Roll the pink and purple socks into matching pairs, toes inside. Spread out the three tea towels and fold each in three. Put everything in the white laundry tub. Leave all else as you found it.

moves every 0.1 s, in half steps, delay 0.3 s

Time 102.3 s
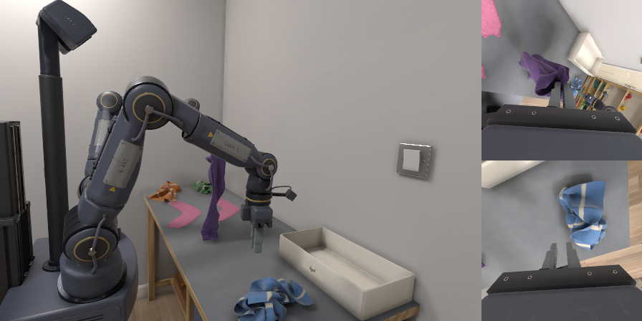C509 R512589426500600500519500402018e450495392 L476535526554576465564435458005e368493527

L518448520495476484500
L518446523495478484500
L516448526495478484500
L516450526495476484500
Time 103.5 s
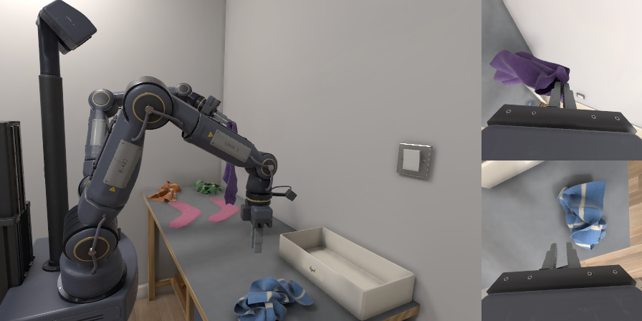C509 R512589426500600500519500402018e450495392 L488504542587548493548412496005e363491524

hold
hold
hold
hold
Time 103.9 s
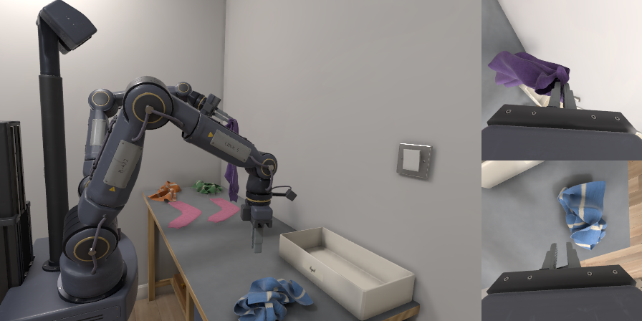C509 R512589426500600500519500402018e450495392 L488503543588547494547412497005e363491524

hold
hold
hold
hold
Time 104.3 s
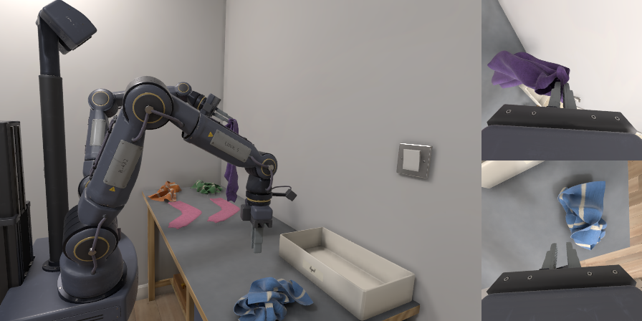C509 R512589426500600500519500402018e450495392 L488503543588547494547412497005e363491524

hold
hold
hold
hold
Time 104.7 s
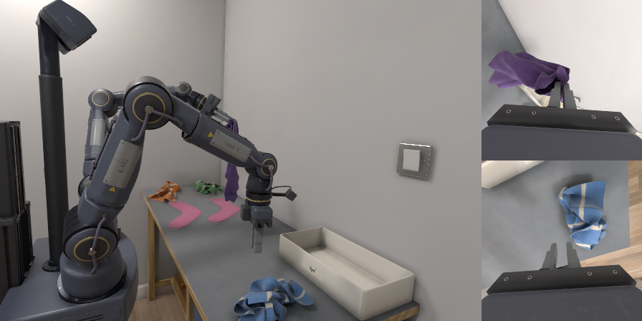C509 R512589426500600500519500402018e450495392 L488503543588547494547412497005e363491524

L498498499
hold
hold
hold
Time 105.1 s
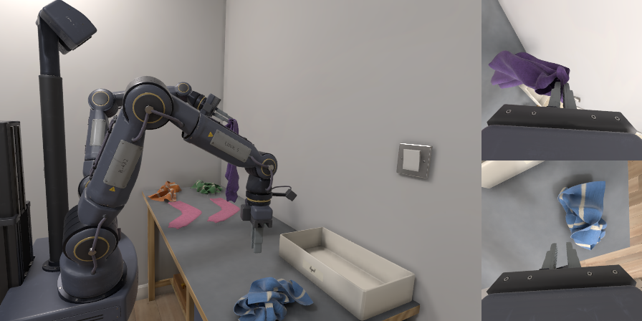C509 R512589426500600500519500402018e450495392 L488503543588547494547412497005e363491524

hold
hold
hold
hold
hold
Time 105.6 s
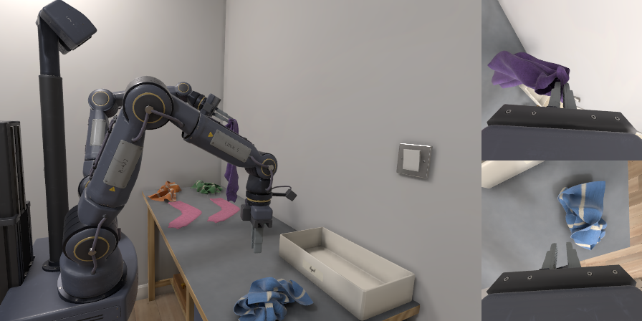C509 R512589426500600500519500402018e450495392 L488503543588547494547412497005e363491524

hold
hold
hold
hold
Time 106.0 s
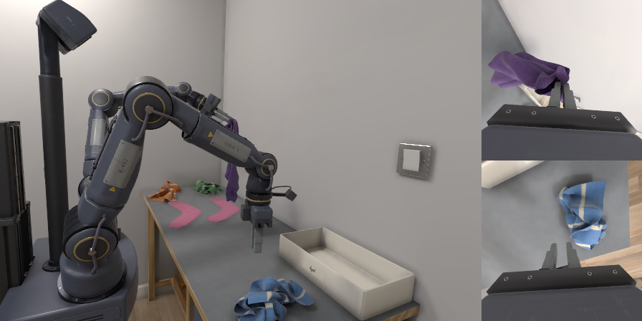C509 R512589426500600500519500402018e450495392 L488503543588547494547412497005e363491524

hold
R496500505502502501500
R493504517506506502500
R487506528509512504500
R481508540514518508500e510504497
R477508552520522510500e511506495
R474508563525528513500e511506498
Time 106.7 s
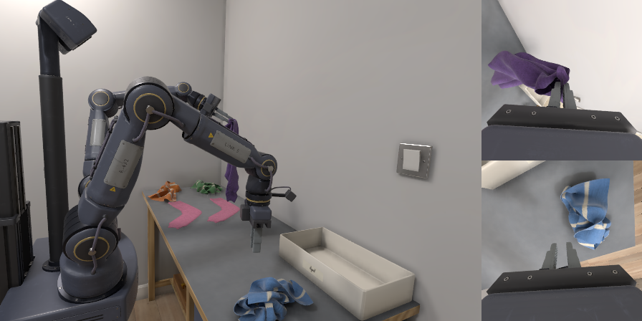C509 R510590429498600504514504401018e451495393 L488503543588547494547412497005e363491524

R470506572527534517500e514508501
R465504583528540523500e516508502
R462500591530546527500e517510500
R462492593531550532500e518510498
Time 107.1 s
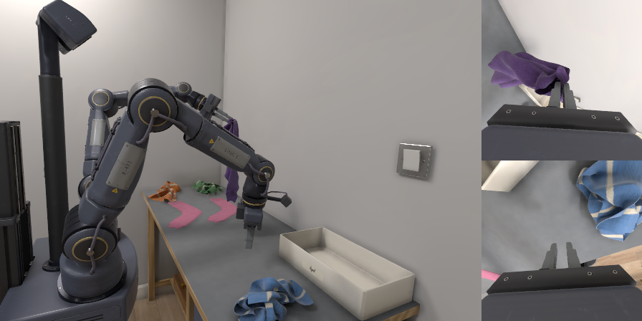C509 R505592443491597522493521403018e453496392 L488503543588547494547412497005e363491524

R461484598532556541500e518512498
R464478597532560548500e521514498
R467472597530564554500e522514496
R471464595530566561500e522516496
